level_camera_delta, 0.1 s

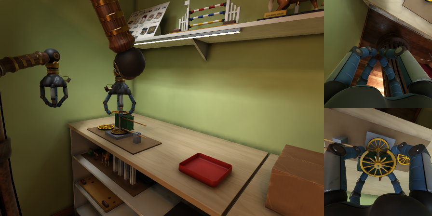R -246 237 1038, 0 100 0, -30 0 95, 104, tips 0 -62 179, 62 0 178, 0 62 178, -62 0 178. L -634 211 1026, 0 100 0, 90 0 44, 16, tips 0 19 178, 18 1 177, 0 -17 177, -18 1 177. Base. Camera 1185, 1 19 98, 100 -5 0

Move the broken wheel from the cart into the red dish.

R500499500500500500485t500525493i464500489m500464489r536500489 L500500500500500500485t500491495i488500494m500512493r512500494 B500500500
